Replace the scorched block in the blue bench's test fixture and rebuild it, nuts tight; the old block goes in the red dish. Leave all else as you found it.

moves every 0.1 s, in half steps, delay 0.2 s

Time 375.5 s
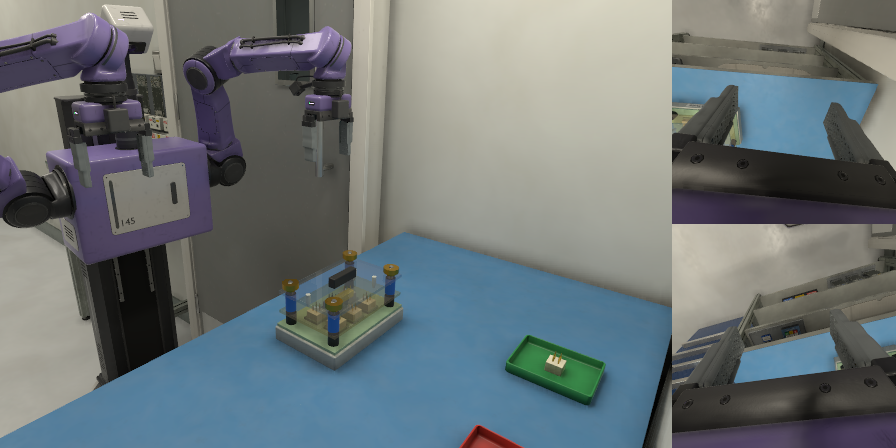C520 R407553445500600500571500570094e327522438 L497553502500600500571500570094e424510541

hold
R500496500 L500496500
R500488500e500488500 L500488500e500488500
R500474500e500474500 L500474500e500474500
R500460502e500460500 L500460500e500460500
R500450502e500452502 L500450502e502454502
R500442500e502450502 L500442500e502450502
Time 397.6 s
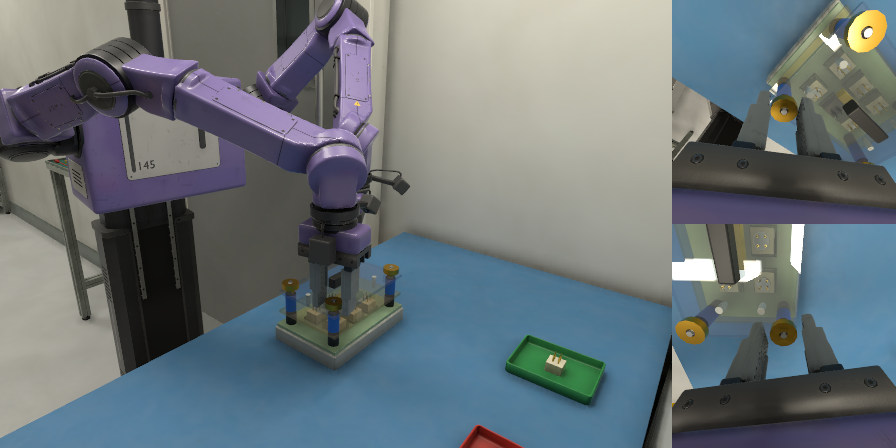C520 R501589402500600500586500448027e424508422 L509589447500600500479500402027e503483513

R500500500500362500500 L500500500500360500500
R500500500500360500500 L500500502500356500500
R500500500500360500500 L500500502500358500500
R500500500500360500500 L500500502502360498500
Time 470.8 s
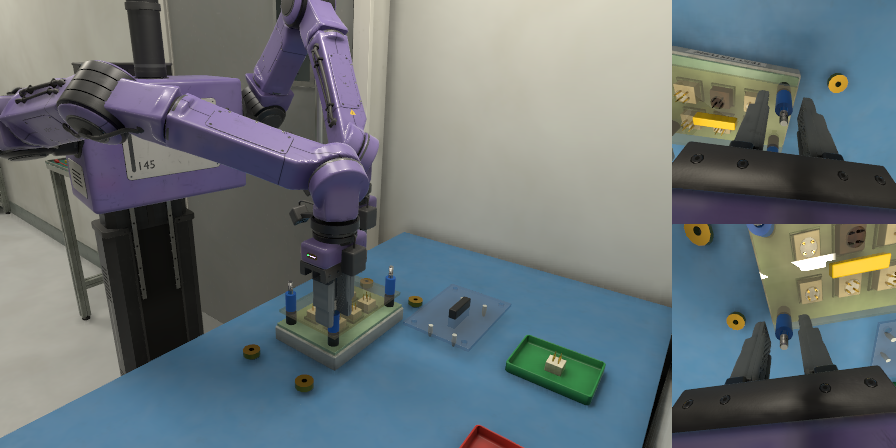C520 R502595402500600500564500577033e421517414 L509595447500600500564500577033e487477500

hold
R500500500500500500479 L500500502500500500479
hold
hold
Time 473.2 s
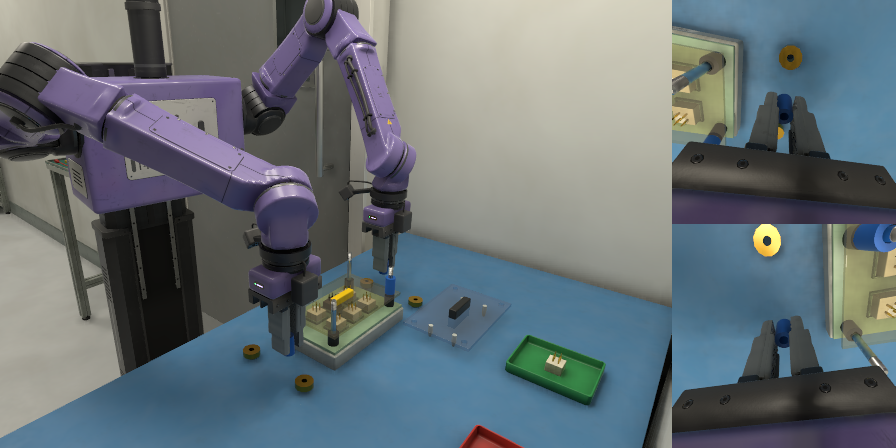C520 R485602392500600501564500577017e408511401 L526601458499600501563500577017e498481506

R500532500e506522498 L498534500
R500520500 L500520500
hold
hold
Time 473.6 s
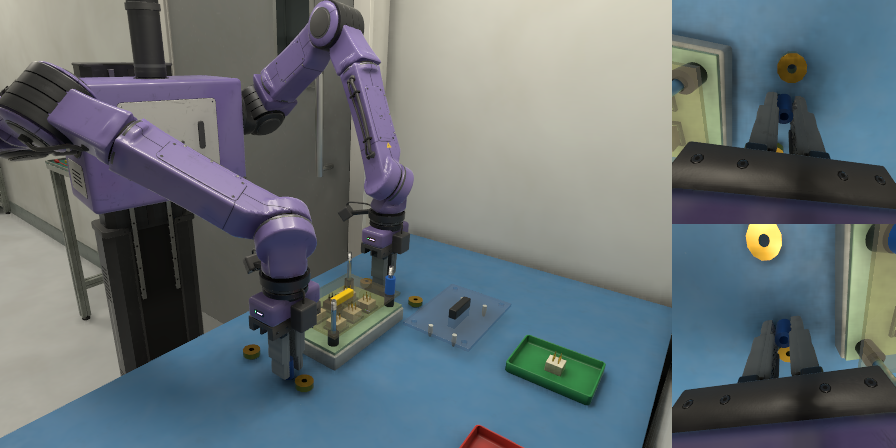C520 R484610392500600500564500577017e410517401 L526610458500600500564500577017e501487501

R500502500500500500516 L500502500500500500516
hold
R500500500
hold
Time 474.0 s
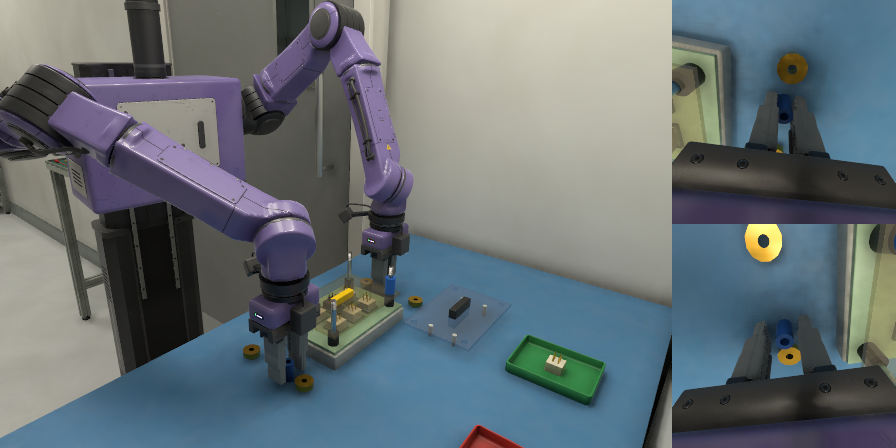C520 R484611392500600500564500577033e410518401 L526611458500600500564500577031e501488500

R500496500 L498496500
R500484500 L498484500
R500470500 L500468500
R500446502 L500446500
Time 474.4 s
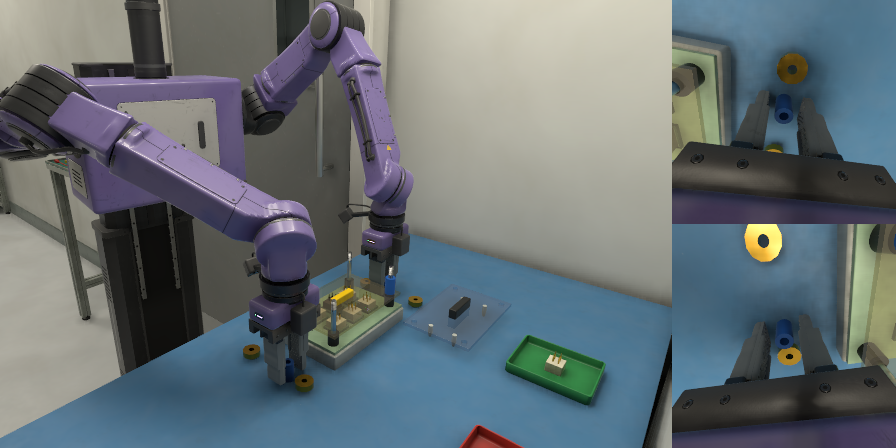C520 R484611392500600500564500577033e410518401 L526611458500600500564500577033e501488500

R500426506 L500426496
R499408518 L499410484
R498402534e481440511 L500404468
R498414560e485444515 L500414442
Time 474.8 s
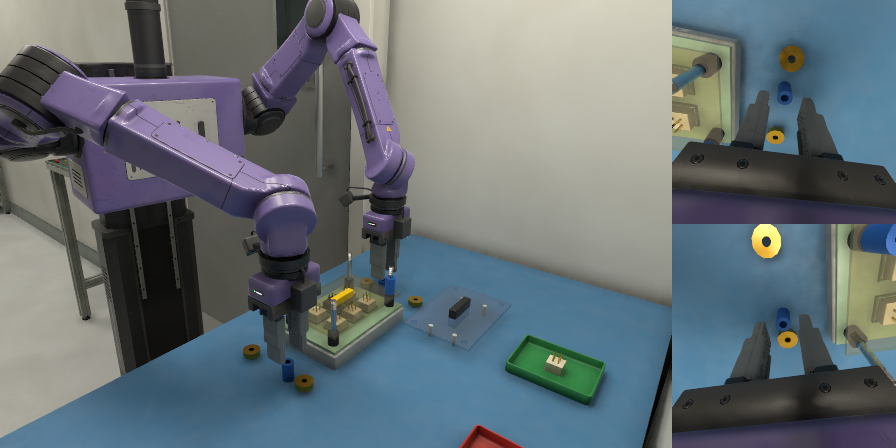C520 R485600392500600500564500577033e409512402 L526600457500600500564500577033e498483504

R497432580e491448521 L499432422
R496460592e498456526 L500458410
R498478590e504464528 L500478410
R499492576e509478523 L499492426
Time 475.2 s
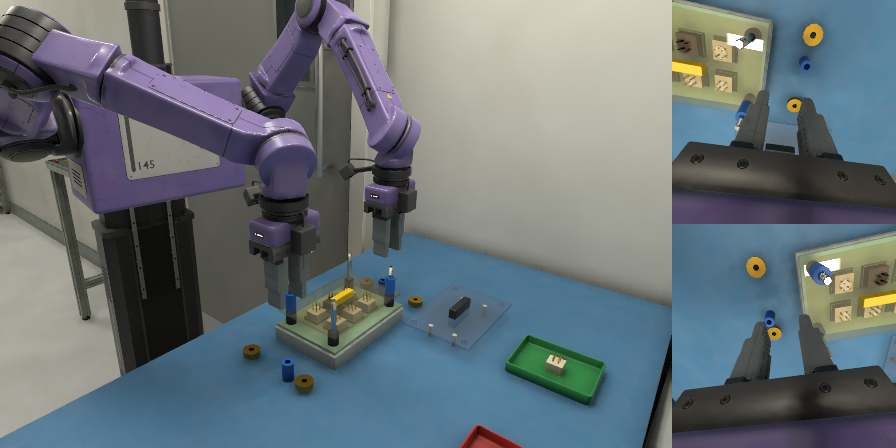C520 R484585404500600500564500577033e406501404 L526585446500600500564500577033e494479505

R499498552 L499498446
R498500528500500500500 L500500472
R499500512
L500500498
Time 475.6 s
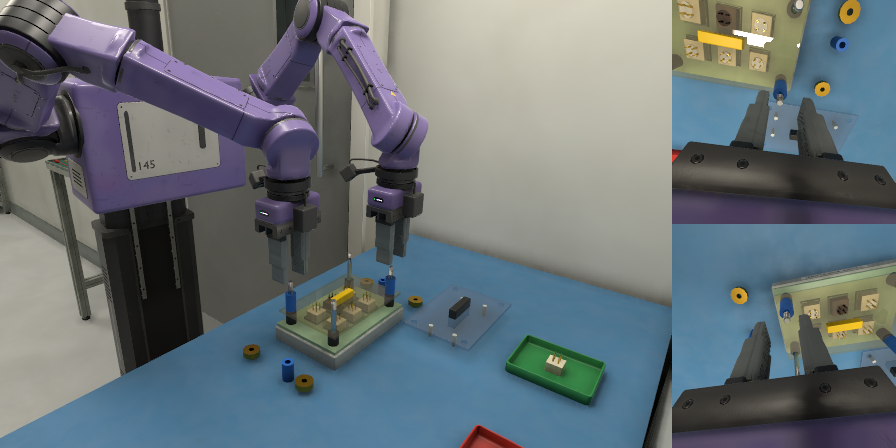C520 R484583416500600500564500577033e406496409 L526583433500600501564500577033e493484497

hold
hold
R500516500 L500516500
R500534500 L500534500
R500552500 L500552502
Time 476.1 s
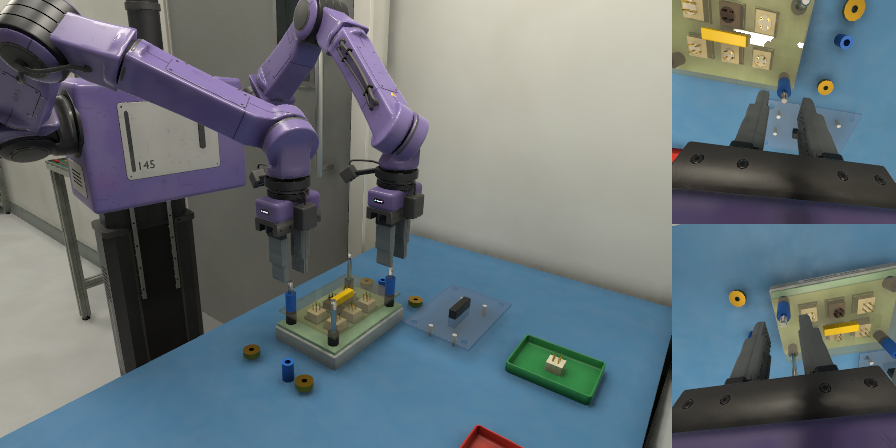C520 R484583417500600500564500577033e407496409 L526583433500600500564500577033e493485496

R500558500 L502558500
R500552500 L502552500
R498538500500500500500 L500538500
R498520500 L498520500
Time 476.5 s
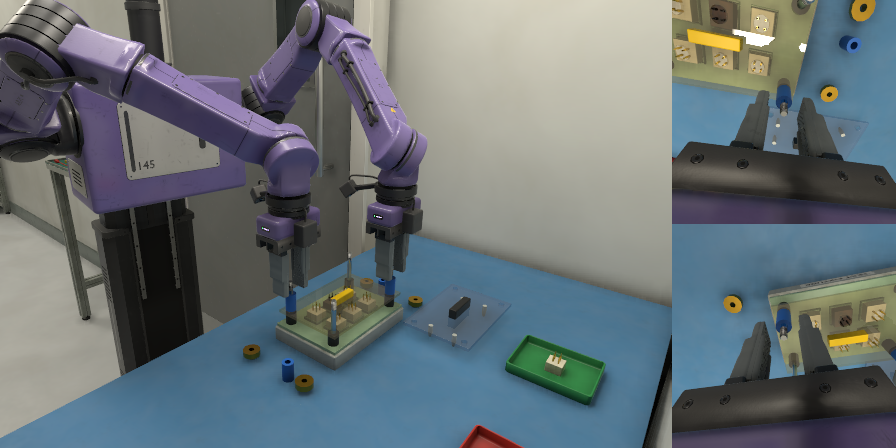C520 R484591417500600500564500577033e409499409 L526591433500600500564500577033e495488494

L498508500
hold
R500500500500500500479 L500500500500502500479
hold
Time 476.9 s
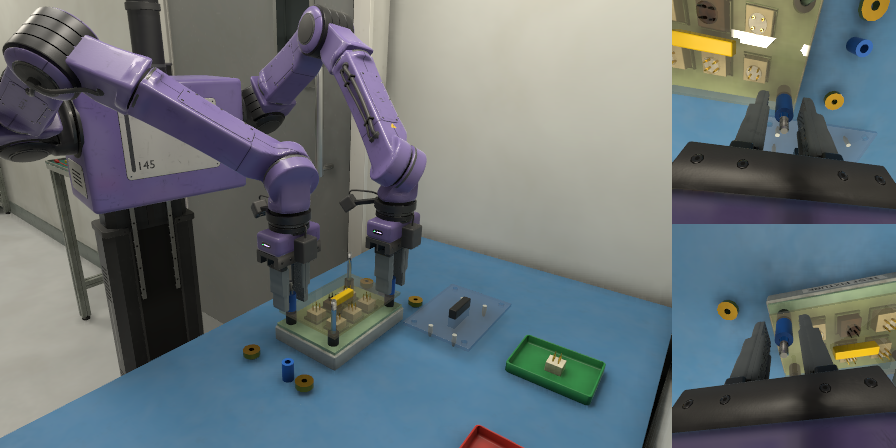C520 R484596417500600500564500577033e410501409 L526597433500600500564500577033e496491492

hold
hold
L500500502500500500494
R500500500500500500494
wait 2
R500484500e494498496 L500484500
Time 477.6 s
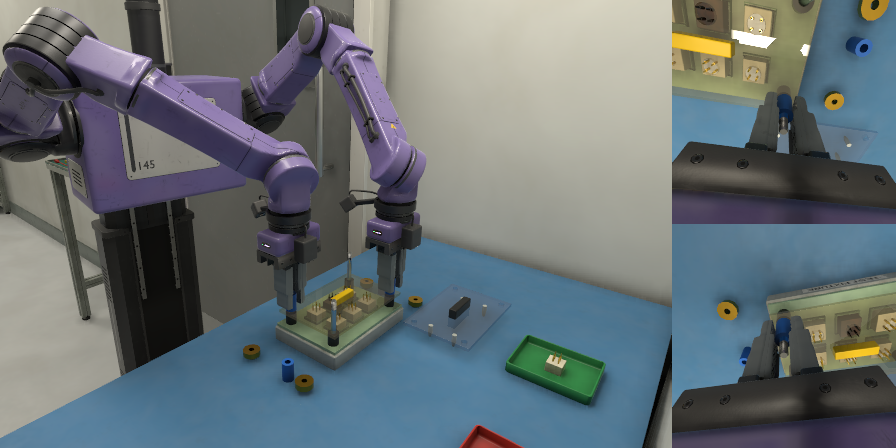C520 R484596417500600500564500577017e410501409 L526597433500600500564500577017e496491492

R500466500 L500464500
R500440500 L500440500
R498426498 L500426502
R493424486 L505424516
R488438467 L510438535
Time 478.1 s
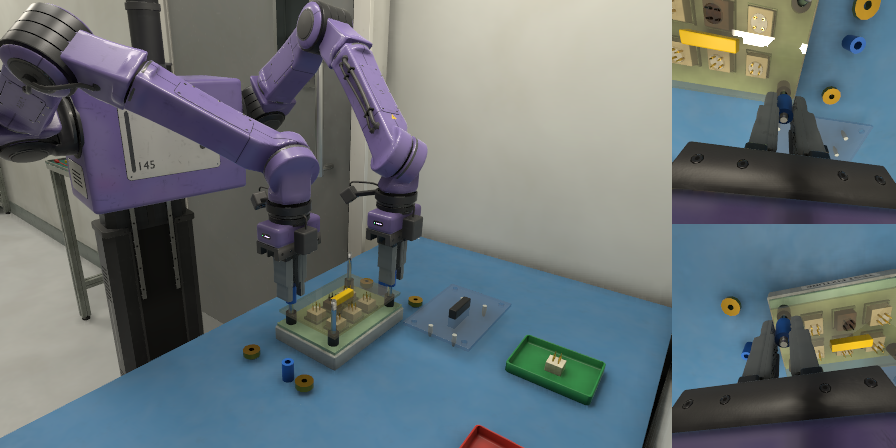C520 R484591417500600500564500577017e409499409 L526591433500600500564500577017e495488494

R476476434e468498472 L524478568
R469516416e468518460 L529518584500498500500
R469562416e481538457 L529562582
R478590432e494548466 L522590566e535522514
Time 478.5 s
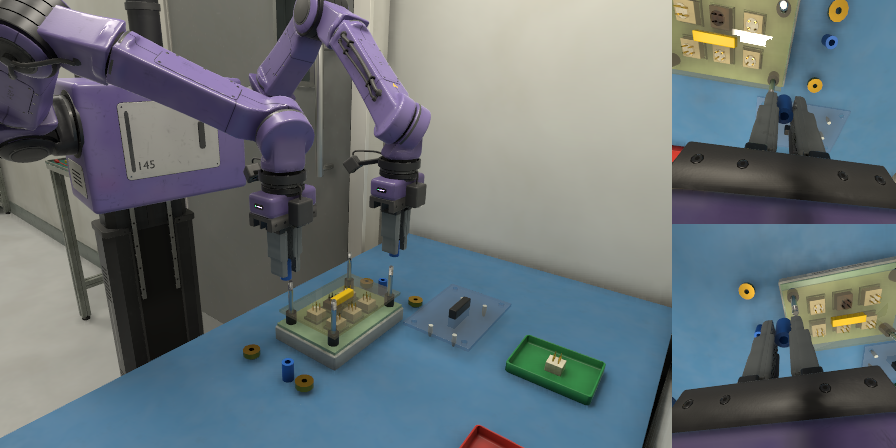C520 R482580412500600500564500577017e404494407 L528580438500600500564500577017e493481501

R487606459e509552477 L513604541
R493606480e519554485 L507606520
R496588494 L503588508
R498566500 L500566502
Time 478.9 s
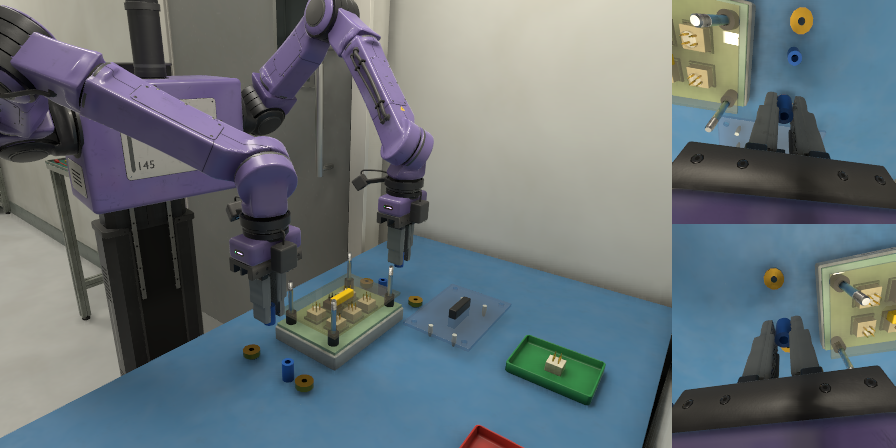C520 R477594399500600500564500577017e402503401 L532594451500600500564500577017e499484505

R498546500 L500546500
R500534502 L498534500
R500520500 L500520500
hold
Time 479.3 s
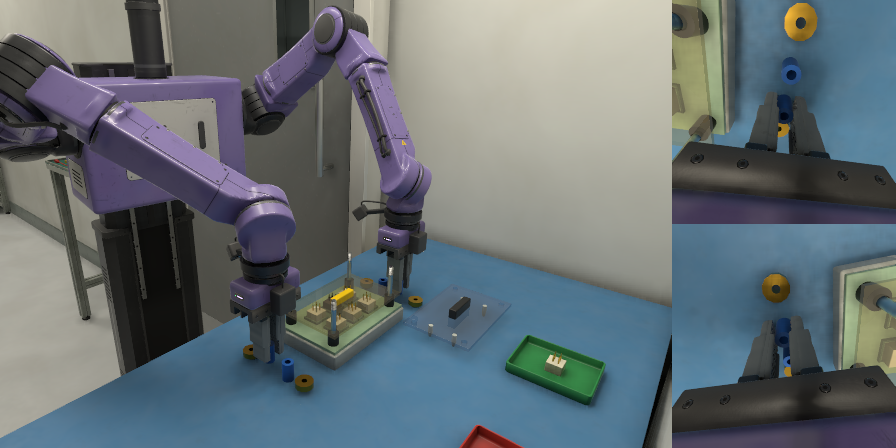C520 R477608398500600500564500577017e405510400 L533608452500600500564500577017e503491500

hold
R500500500500500500516 L500502500500500500516
hold
R500500500 L500500500
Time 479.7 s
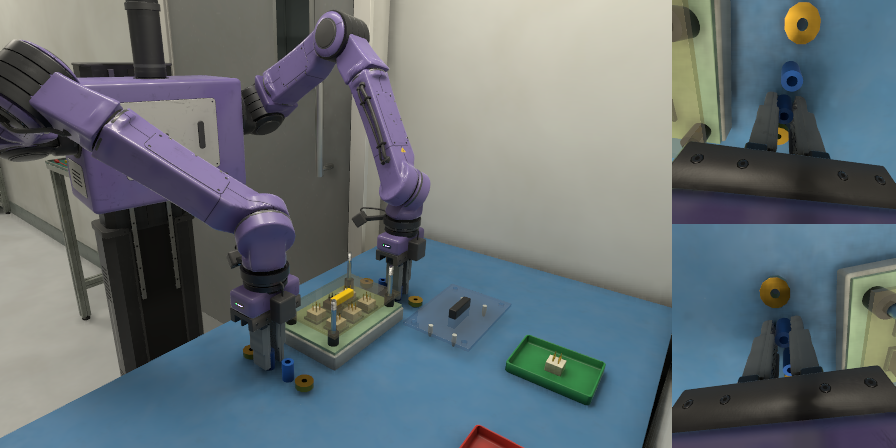C520 R477611398500600500564500577017e406511400 L533611452500600500564500577017e503492499

hold
R500496500
R500484500 L500492500
R500466500500496500500 L500484500
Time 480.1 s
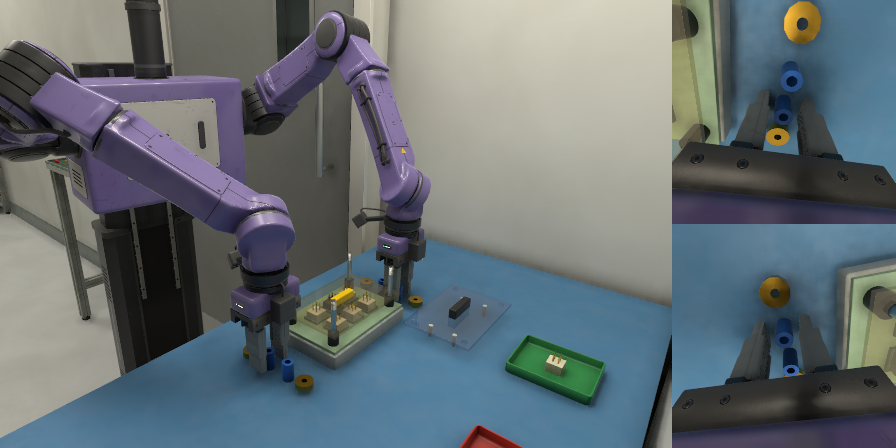C520 R477611398500600500564500577033e406511400 L533611452500600500564500577033e503493499

R500438500500480500500e480474495 L500470500
R502414502500458500500e472470492 L498460502
R509398511500430500500e474472494 L498448500
R521398521500406500500e486482499 L498442502
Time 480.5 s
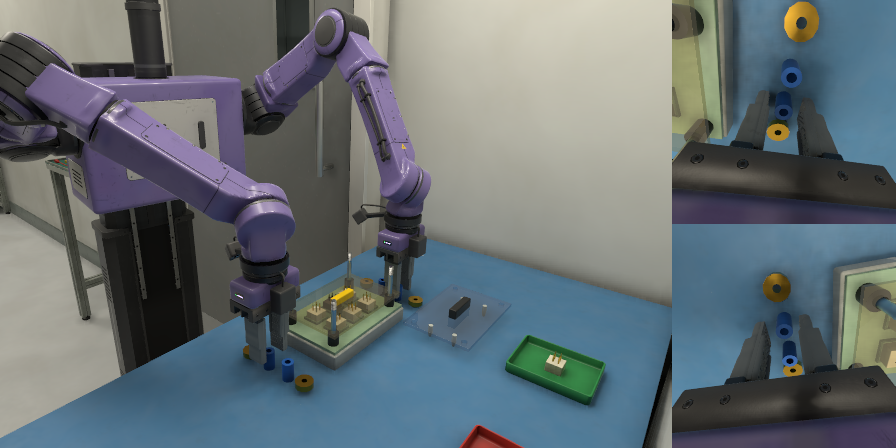C520 R477605398500600500561500579033e404508400 L533608452500600500564500577033e503491500

R544416541500394502500e511502509 L502432504
R564442558500390502493 L501428508
R579472575500396502500 L503428512
R585490582500402500500 L503434518
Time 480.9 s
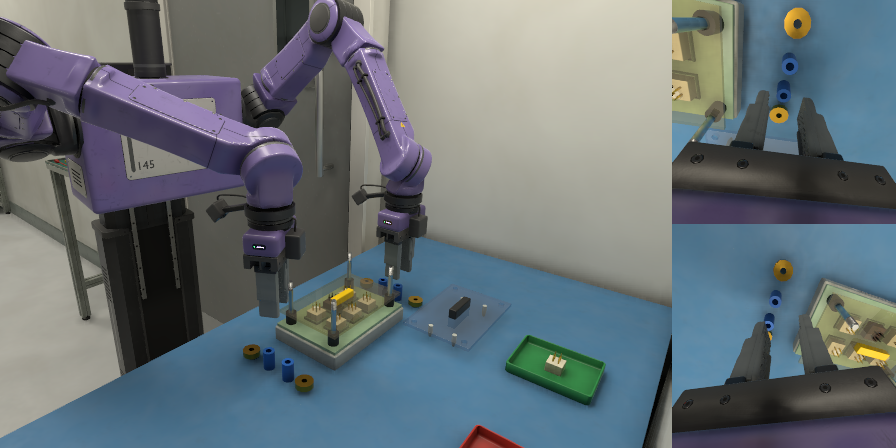C520 R481587401500600500511500599033e401504399 L533598452500600500564500577033e500485504

R583498583500410500500e573546551 L502446524
R579500577500418498500e569548554 L500460528
R562502560500436498500 L500476528
R544502541500454498500 L501488522
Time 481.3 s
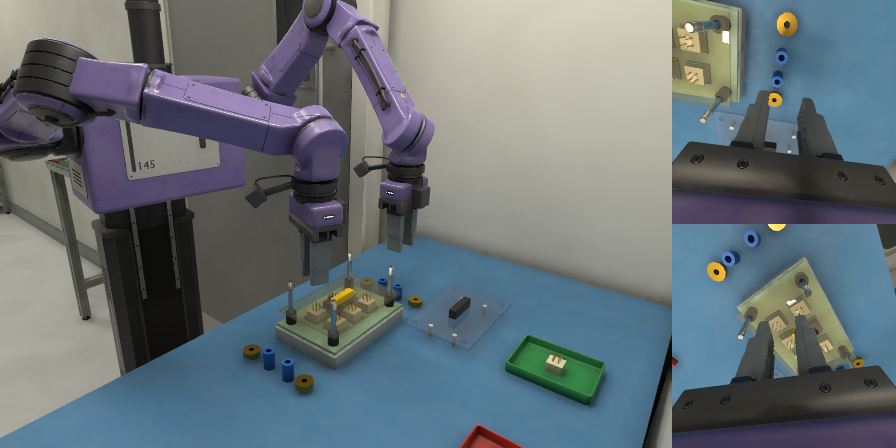C520 R495583416499600500449500586026e414511407 L533585455500600500564500577033e497478511

R525502522500476500500 L501496512
R509500509500490498500 L500498504
R502502502
hold
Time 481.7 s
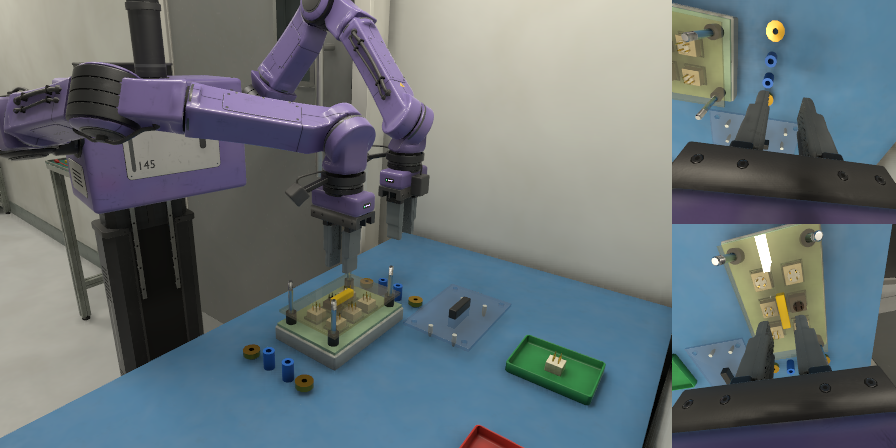C520 R505583425500600500424500565026e422517415 L533582460500600500564500577033e496476515

R500500500500500500500
hold
hold
R500518502
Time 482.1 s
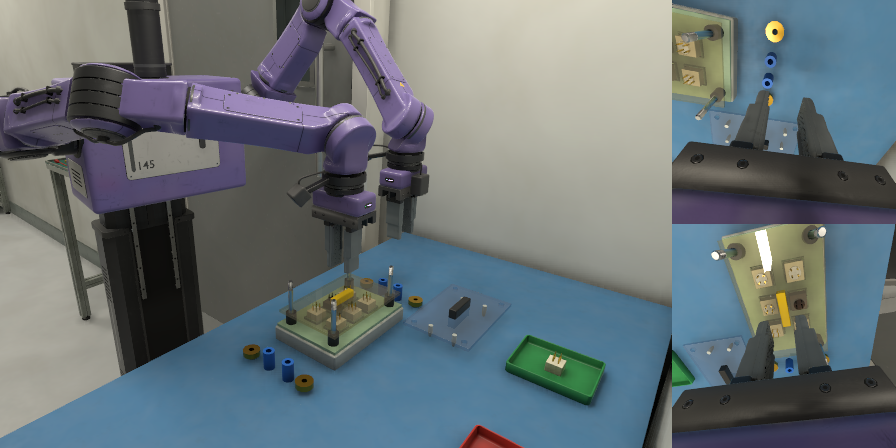C520 R505583425500600500423500564026e422517415 L533582460500600500564500577033e496476515

R500536502
R500556502
R500562498
R500556498
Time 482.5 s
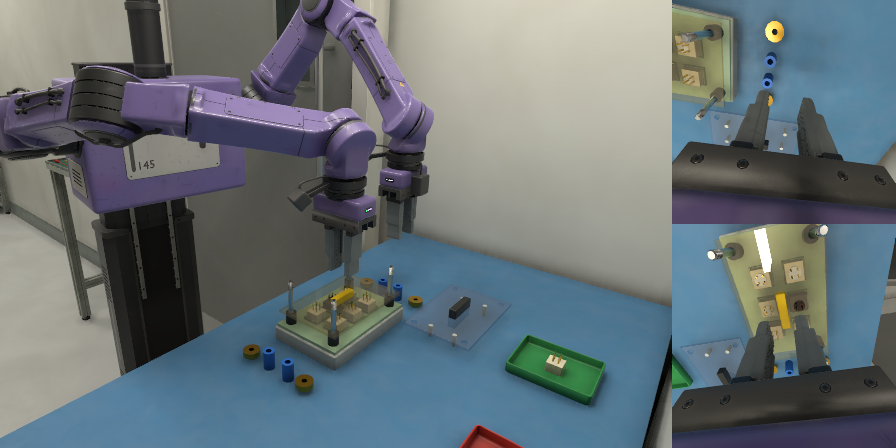C520 R505586425500600500423500564026e423518415 L533582460500600500564500577033e496476515

R500540500e502524498
R498522500e500516496
hold
hold
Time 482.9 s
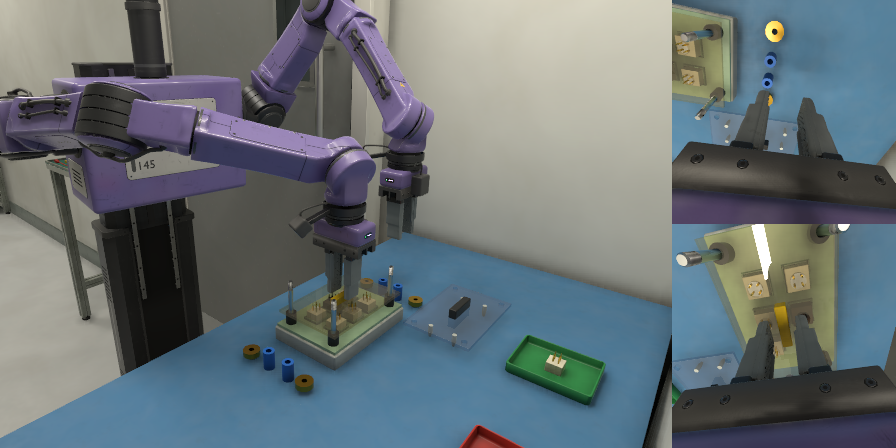C520 R505596425500600500423500564026e424523415 L533582460500600500564500577033e496476515

R500500500500500500474
hold
hold
hold
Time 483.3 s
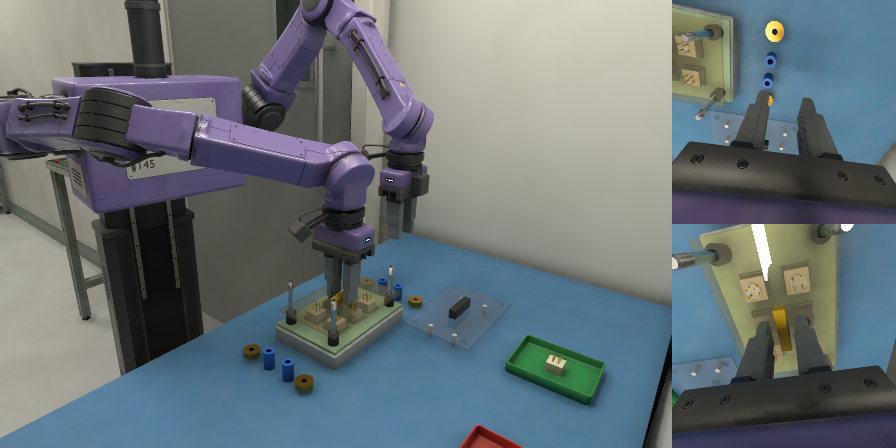C520 R505598425500600500423500564026e424524415 L533582460500600500564500577033e496475515

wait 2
R500484500
R500466500
R500442500
R498426500500504500500 L498500500500500500497
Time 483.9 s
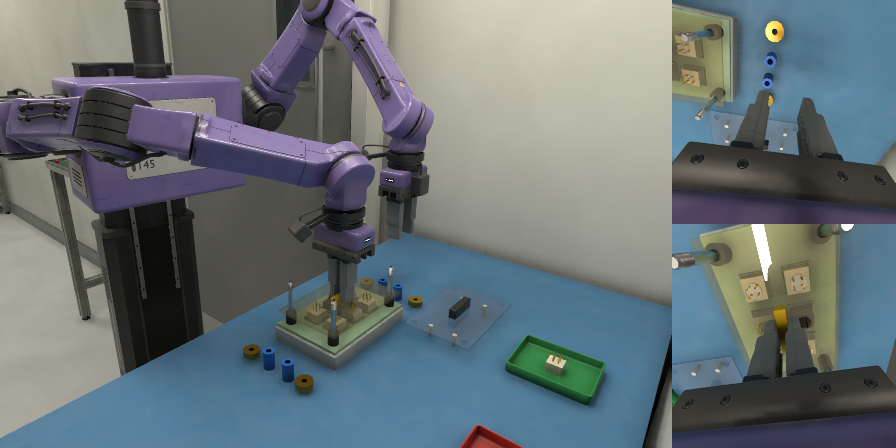C520 R505597425500600500423500564011e424524415 L533582460500600500564500577033e496475515

R496420496500516500500 L489500491500500500497
R489424487500534500500e488458495 L477500479
R468446462500564500500e468458474 L458500461
R444470436500590500500e451456457 L439498446
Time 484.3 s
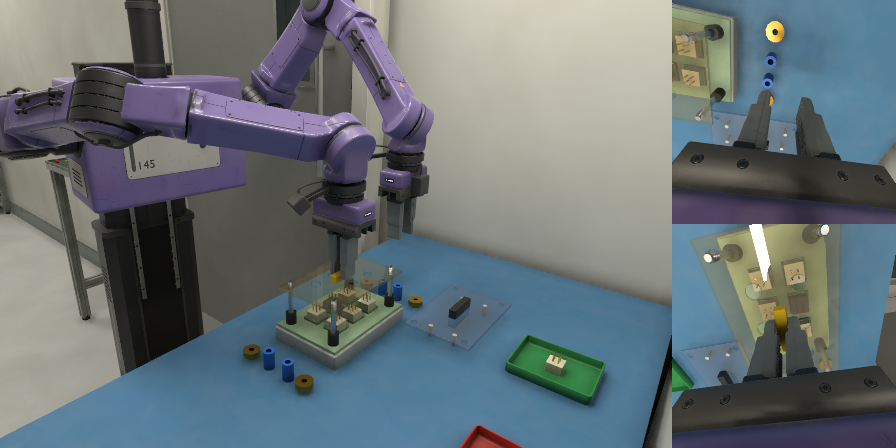C520 R505585425500600500425500566011e422517415 L533582459500600500564500577030e496475514

R429490413500602500500e437456448 L426498433
R426498407502604500500 L421498425
R426500405502604502500 L419500421
R426498407500604502500 L419500423
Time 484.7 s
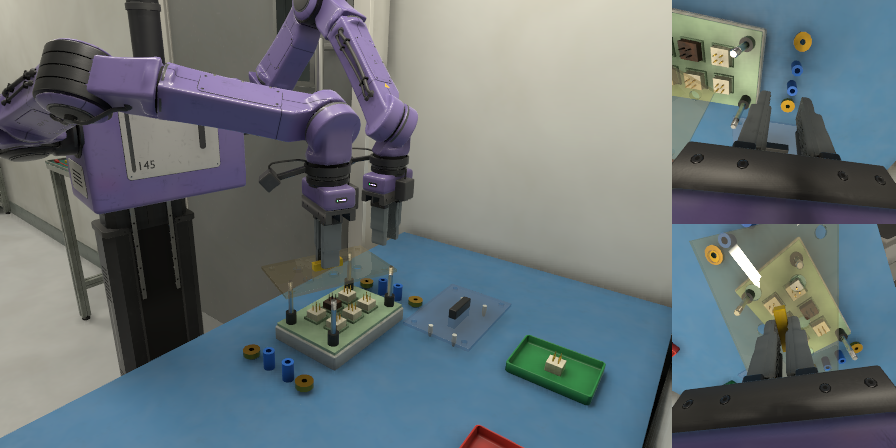C520 R497578415501600499465501594011e414509408 L523582450500600500564500577030e491475508

R429498413500600500500e442466472 L422500429
R435498420500592500500e445474477 L428500435
R448498437500572500500e459484481 L447504451
R463498456500550502500e473488490 L466510468
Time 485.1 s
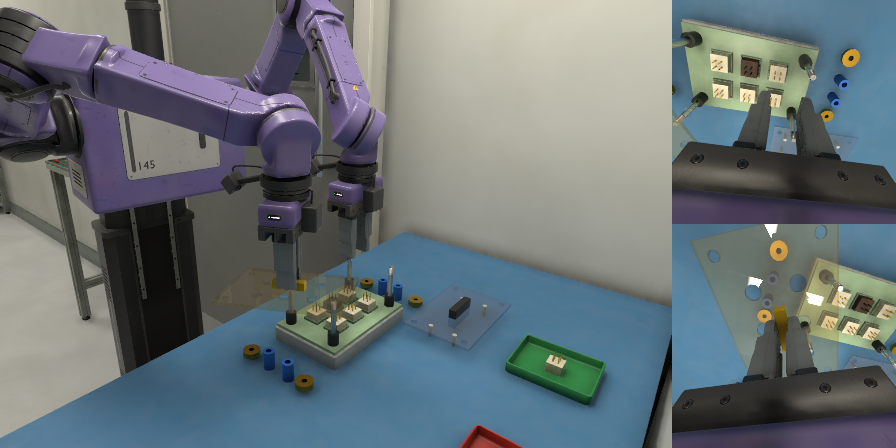C520 R483578397500600500531500595011e402501402 L509582436500600500564499577030e484477498

R481498477500528502500e486492497 L485508485
hold
hold
hold
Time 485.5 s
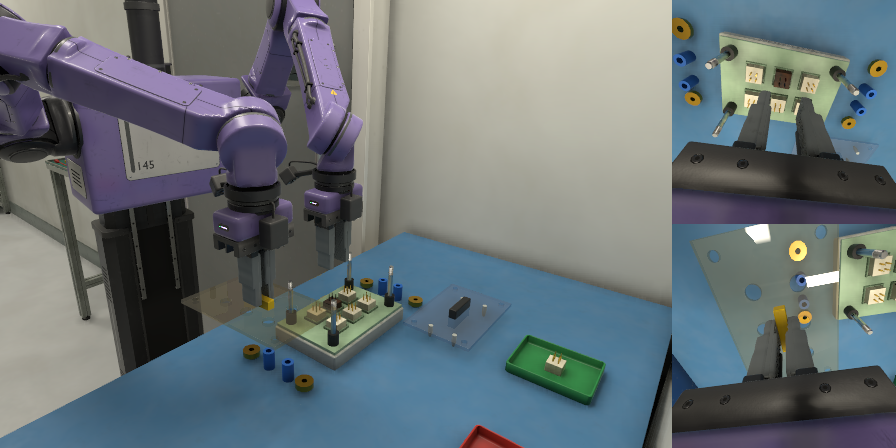C520 R476578388500600500563500577011e396498399 L501583429500600500564500577030e480479493

hold
L500516500
L500534500
L500556500
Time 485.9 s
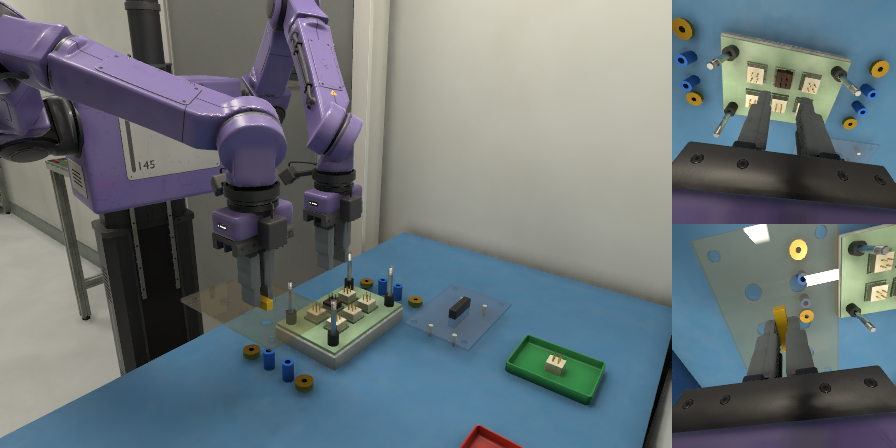C520 R476578388500600500564500576011e396498399 L501583428500600500564500577030e480479493

L500568500
R500500500 L500572500
L500566502
L500552502
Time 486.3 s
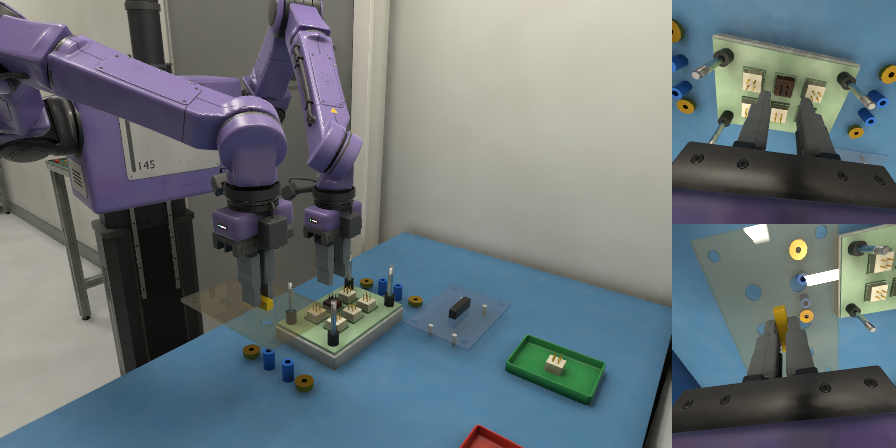C520 R476578388500600500564500577011e396498399 L501592428500600500564500577030e481483489

L500538502
L500520500
hold
hold
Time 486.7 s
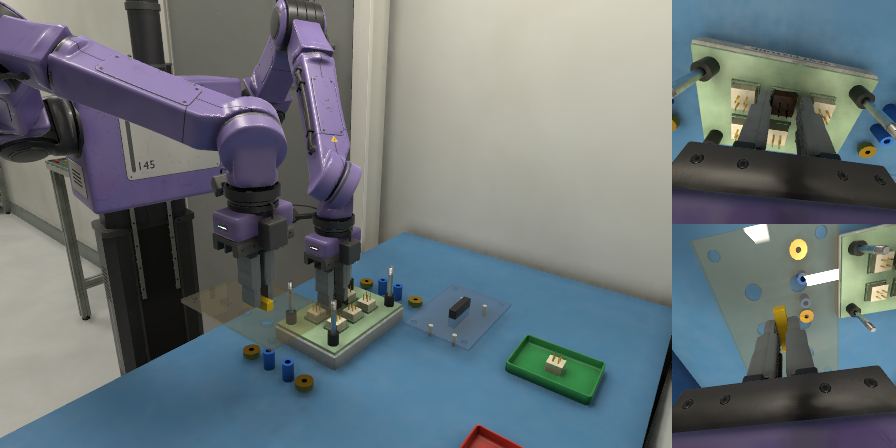C520 R476578388500600500564500577011e396498399 L501603429500600500564500577030e483488485

L500498500500502500470
hold
hold
hold
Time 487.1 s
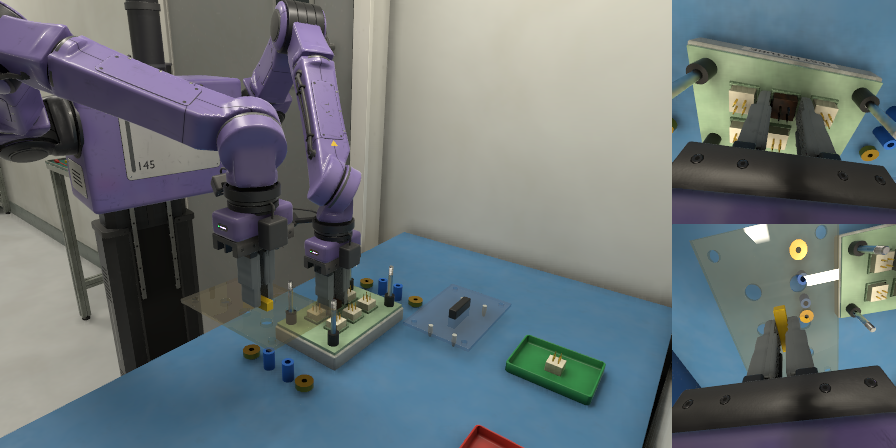C520 R476578388500600500564500577011e396498399 L501604428500600500564500577025e483489485

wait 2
L500486500
L500470500e501484514
L500448500e498472524
L498430502e494464532
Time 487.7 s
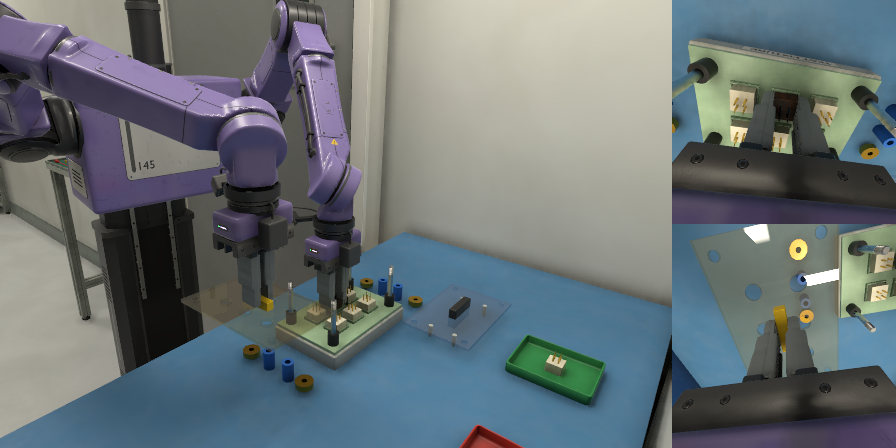C520 R476578388499600500564500577011e396498399 L501602428500600500564500577023e483489485

L500418502e490460535
L500418502e490464533
L500432500e492472528
L498452500
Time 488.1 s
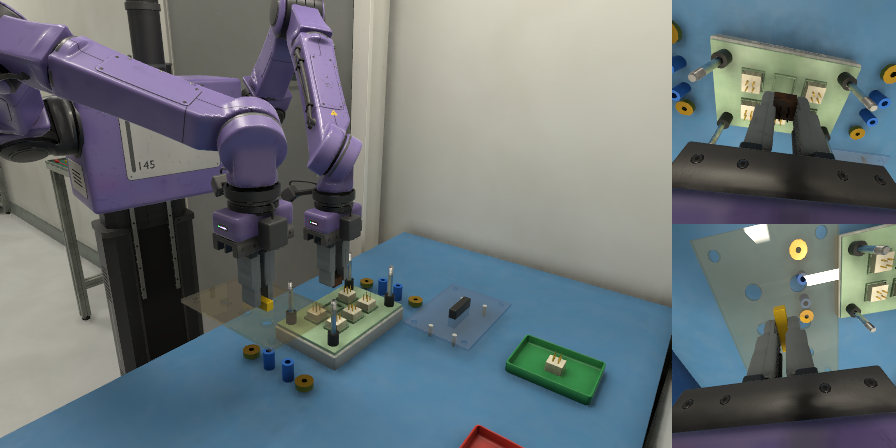C520 R476578388499600500564500577011e396498399 L501589428500600500564500577023e482482490

L500474500
hold
hold
hold
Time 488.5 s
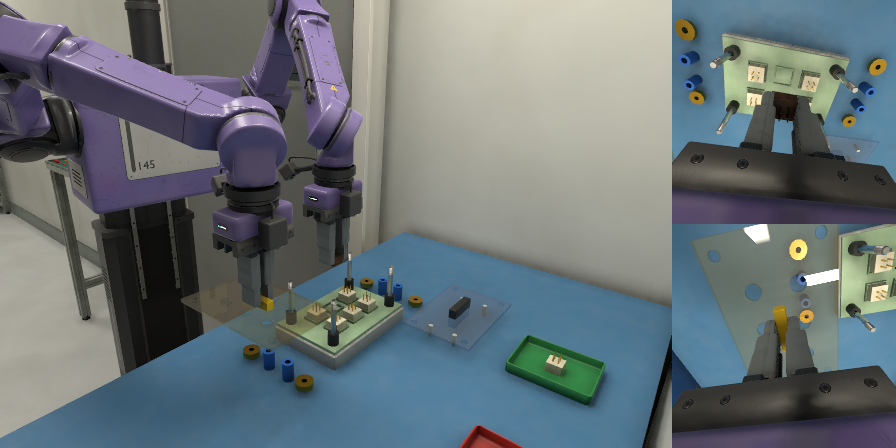C520 R476578388500600500564500577011e396498399 L501581428500600500564500577023e481478494

B501500499
B510500495
B525500486
B539499477
B547499471
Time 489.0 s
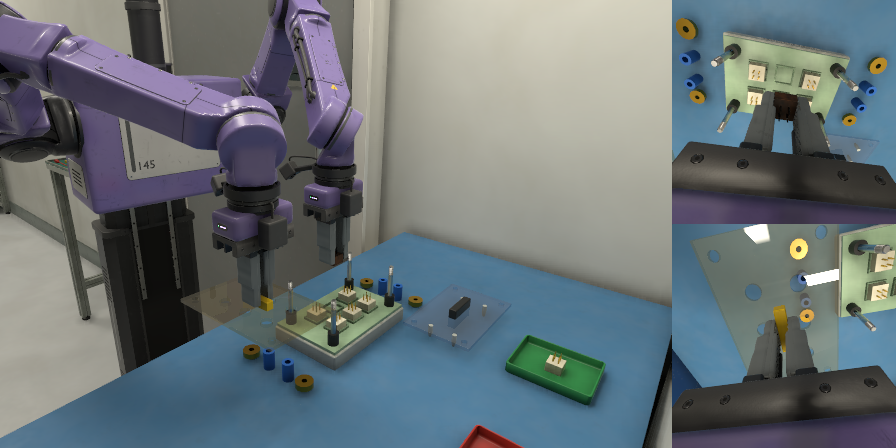C520 R476578387500600500565500576011e397498398 L501581428500600500565500576023e482478493

R501506492 L503506490 B546499473
L498500498 B537499479
B522499487
R497490510 L495492512
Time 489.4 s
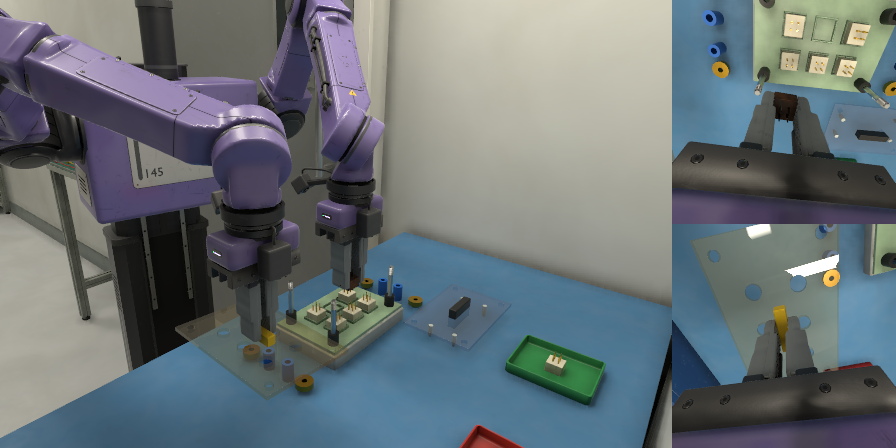C520 R479579366499600501570500571011e401498384 L508582405500600501570500572023e492478473

hold
hold
L500500500
hold
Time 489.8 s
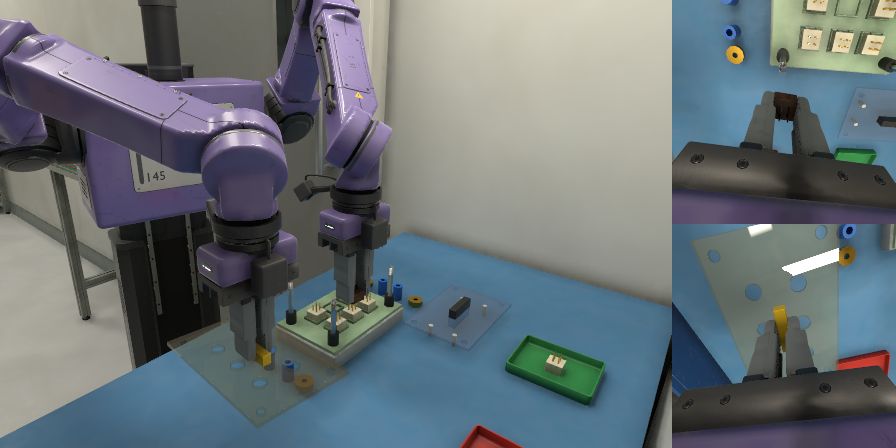C520 R479578361500600500572500570011e401498380 L508581399500600500572500570023e495478466

hold
R498498502
hold
hold
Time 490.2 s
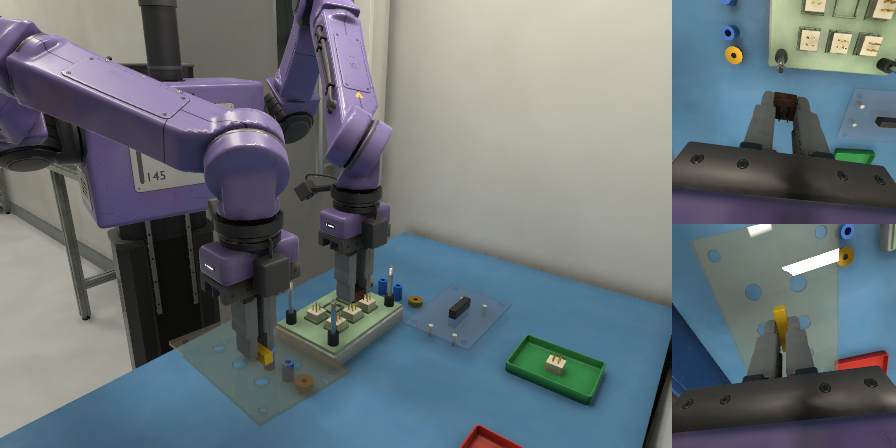C520 R479578360499600500572500570011e402498380 L508582399500600500572500570023e495478466

hold
L511500487498502498500
L522500471494504498500
L539500448488508495500
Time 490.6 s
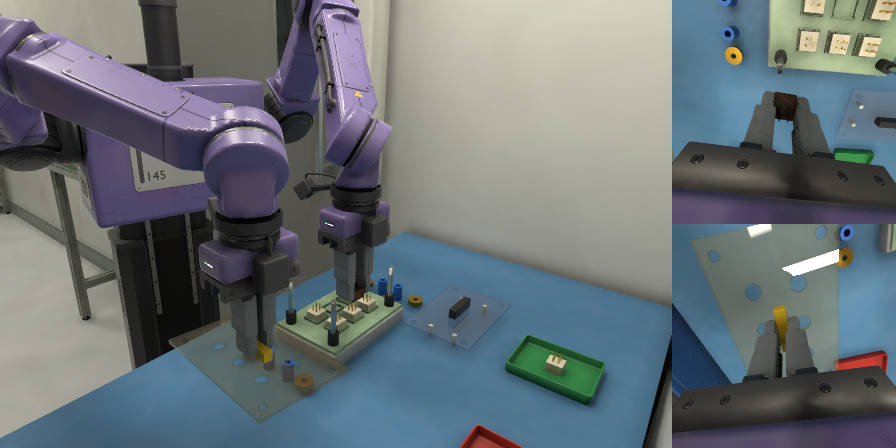C520 R479578361500600500572500570011e402498380 L508581399500600500571500570023e495478466

L555500427482512493500
L568498410481514489500
L574498402479514489500
L577498399479514487500
